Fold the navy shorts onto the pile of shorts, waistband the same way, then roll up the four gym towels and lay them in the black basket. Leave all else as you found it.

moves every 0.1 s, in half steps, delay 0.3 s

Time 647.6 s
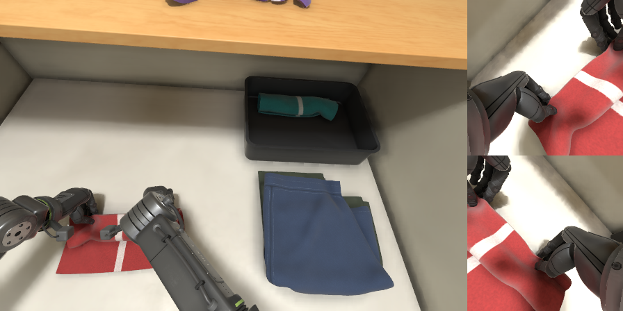C558 R460641291494599489479510597004t513524604i518540605m503540607r489540602l476540592e515576218 L423642289508599489489490401003t515478604i518462604m504461605r490462603l477460592e385588204

R502474483545504511500 L500472484548496496500
R502472480544504509500 L501472481548496496500
R502472478545504511500 L500472479548496496500
R503474477545504511500 L501474477546494497500
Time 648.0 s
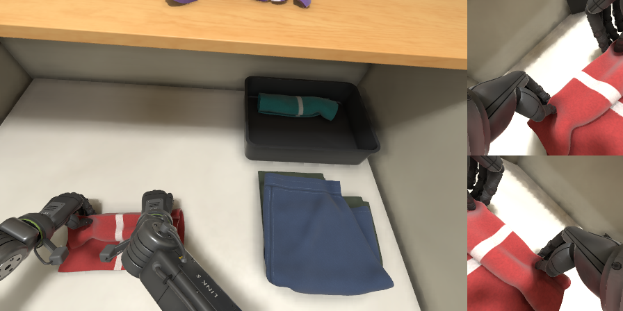C558 R461638290488599512481486597004t513525604i518542605m503541607r489540602l476540592e522581211 L422638288510599513491514401002t515476604i518461605m503461605r489461603l477460592e382593193

R503478477545504511500e501540428 L501476477545494495500
R504478475545504511500e491540424 L501478474545494495500
R502482471545504511500e481540419 L500480472546496497500i496524485
R502486467545504511500 L502486467546496497500
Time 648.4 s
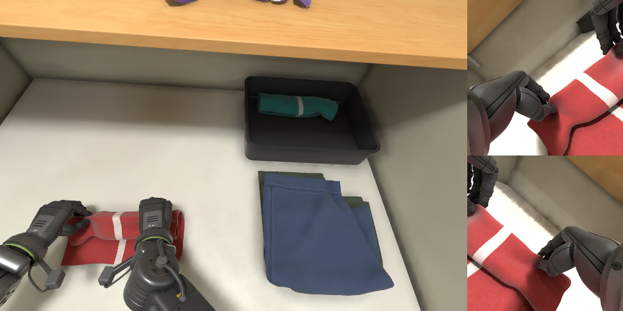C558 R461634288484592536485462591003t513526604i518543606m503542608r489540603l476540592e525588200 L423634286512592538494538408002t516475604i518460605m503461606r489461603l477460592e383597181

R503494461542504508500 L502494462545496498500
R506502458538504506500e470528423 L503502457537496497500
R505508456531504505500e479518438 L501508453531496498500
R502510455524502505500e489512453 L501512453522496499500
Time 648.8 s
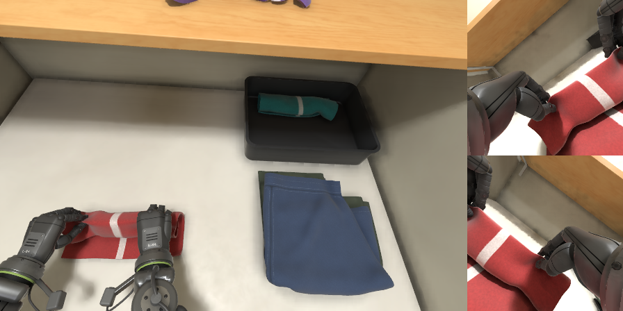C558 R461630284480580557489440580003t513527604i518543606m503542608r489540603l476540592e523594188 L423630283514579559498560420002t516474604i518459605m503460606r489461603l477460592e392600169

R500510456516502504500e497506463 L502514455516498500500
R501512458e504504470 L501514458509498500500e529492465
R501512458 L501512458e510494469
R502514460 L501514461500498500500m502515491e498496469
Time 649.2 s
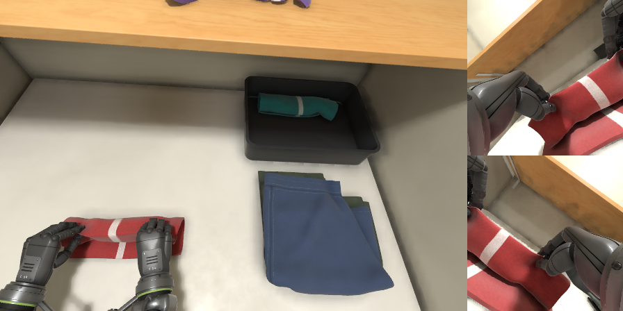C558 R462631278479569569492428569003t513528604i518544606m503543608r488540603l476540592e519597177 L423631276514568572500572431002t516473604i518459605m503460606r489461603l477460592e407599159

R501514461497500499500 L502514460496500500500
R502514462493500499500 L503516461493500499500
R503516464489500497500 L503516464489502501500
R503516468487498498500 L501516469487502501500
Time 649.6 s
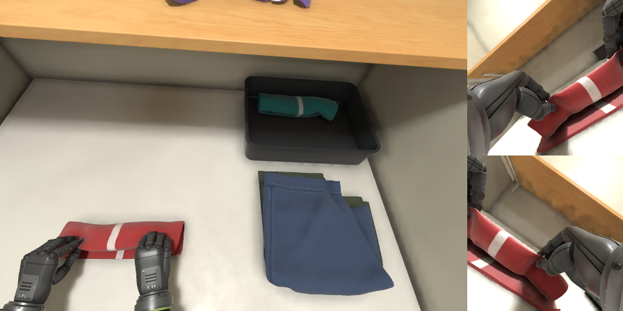C558 R462633272479567571493426567003t513528604i518544606m503543608r488540603l476540592e520598172 L423634270513567573500574433002t516473604i518459605m503459606r489462603l477460592e410598153

R501518474486498496500 L501518474487502501500
R499516482489498497500 L501514481488500500500
R500512488492500498500 L500512488491500500500
R501508493495500499500
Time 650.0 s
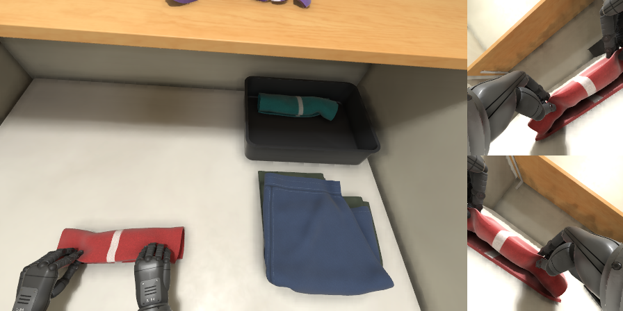C558 R462636266479571567492431572003t513528604i518543606m503543608r488540603l476540592e521598167 L424636264513571569499570428001t516473604i518459605m503460606r490462603l477460592e408597149

L500504496
hold
hold
hold
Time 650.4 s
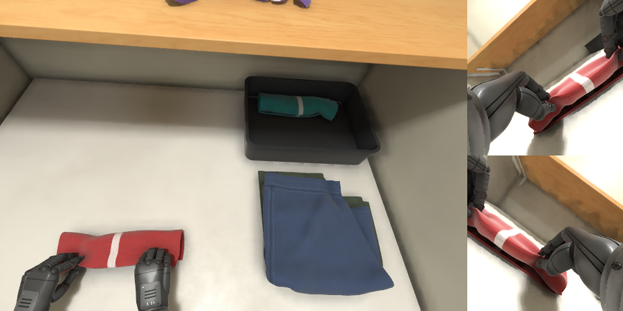C558 R462638264480575563491434575003t513528604i518543606m503543608r488540603l476540592e520598166 L424638263513574566499566425001t516473604i518459605m503460606r490462603l477460592e407597147

R501500495485500497500t506538478i496475486m502485490r501499500l500501500 L501500493485502502500t503462478i496523486m502512492r500499500l499499500
R500498488471498494500t503523490i498491496m501498497r500508501l498507501 L500500488469504502500t500477490i499509495m501500497r499490501l497491501
R500496484458496492500t501499499i500511500m500514497r500518500l498522501 L501498481458504503500t497500499i500487501m500481501r499480501l497481501
R498496480453494490500t500486501i499520500m500518499r500521500l500523500 L500498479452504504500t496513501i500478500m500481500r499476500l500476500
R497498483451494491500t500483501i500520498m501518497r501515499l502518499 L503496485452504504500t496516501i498478499m500479499r501484499
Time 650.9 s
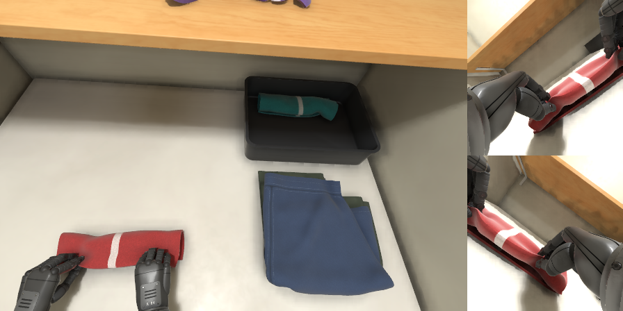C558 R462638264480576562490435576003t513528604i518543606m503543608r489541603l476540592e520598165 L424639262513575564499565424001t516473604i518459605m503460606r490461602l477460592e406597147

R498500488450494489500t500485501i500515498m501512499r501509499 L504496491452506504500t498515501i497482498m501486498r501491499e420504550
R498498492450494489500t500495500i500505499m500505499r501505499l501504499 L502496496452506504500t500505500i498491498m500494499r501496499l501496499e420502566
R498498497450494489500 L499498498450506505500i500499500l501498499
R497496499450494489500i500498501 L497498499449504504500i501503501r500499500
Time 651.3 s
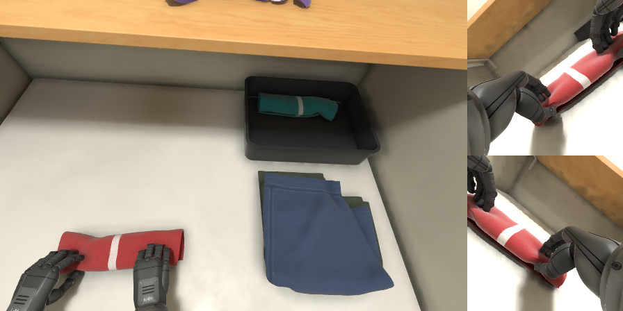C558 R462638261483589543487455588029t513518604i518561606m503560606r489561603l476563593e527596171 L424639259512589544496545411029t513482604i519440606m503440606r489439603l475437593e395598149

R498494501453494490500 L498496501452504504500t500499500i501504501m500501500
R498490501463494491500 L501490502463504503500
R499484503474496494500 L501484502473504501500i500503500
R499476505482498497500 L500476504482504501500e482494545
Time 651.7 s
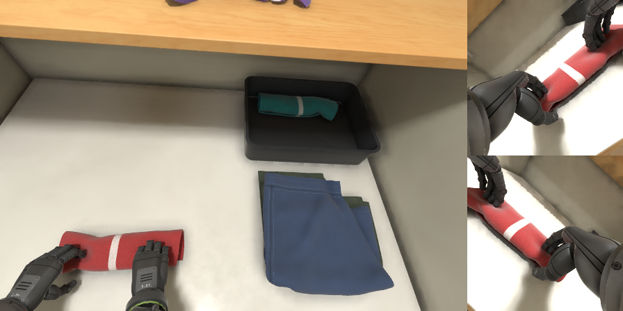C558 R462639260487598517482481597040t513513604i518566605m503565605r490566602l477567592e530593182 L424639258511598518492519402041t513487604i517433605m503434605r490435602l477433592e385598159

R498468508487500498500r500499500 L499470510487502501500e482494545
R497464515492500498500 L498464517
R499464519 L498464520494500501500i500500501
R500474516 L499472514i500499500
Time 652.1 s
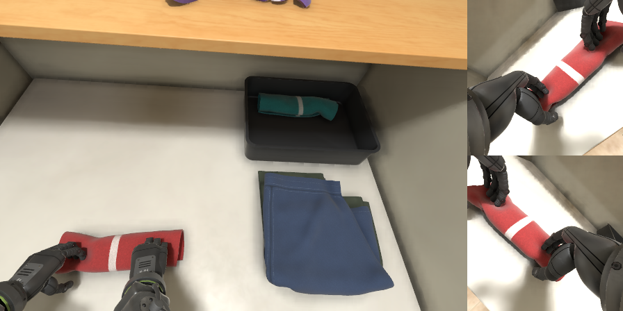C558 R462637260491600499480499598039t513513604i518565606m503565605r490566602l477567592e530591189 L424637258509600500490501400039t513486604i518435605m503434605r490435602l477433592e383598167

R500484509
L501494502
hold
hold
